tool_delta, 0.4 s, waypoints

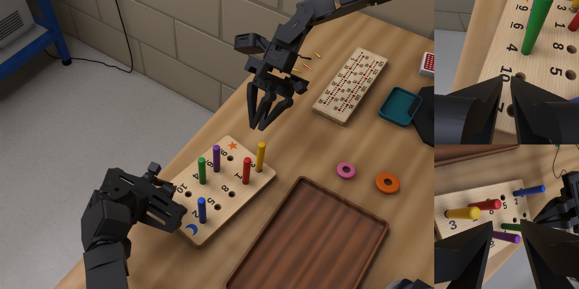R 67 620 498, -40 69 -60, -62 -69 -38, 24. L -91 708 413, 38 72 58, 84 0 -55, 7. Camera 771, -1 81 59, 100 1 0

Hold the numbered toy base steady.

R507505500515508411500 L499500501500500499503
